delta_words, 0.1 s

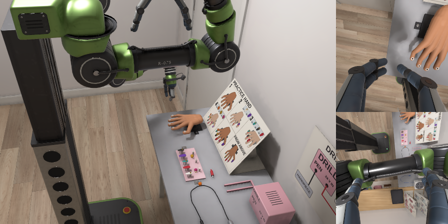R -5 393 828, 0 100 0, 98 0 20, 126, tips 0 -75 146, 12 74 147, -12 74 147. L 45 1099 1426, -1 100 6, 30 6 -95, 21, tips 0 19 145, 12 -18 146, -12 -18 146. Base. Camera 2021, 2 65 76, 100 -3 0

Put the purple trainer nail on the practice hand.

R away 1 tipaway 0 L away 1 tipaway 0 open 1t500500500i500500500m500500500 B508473508
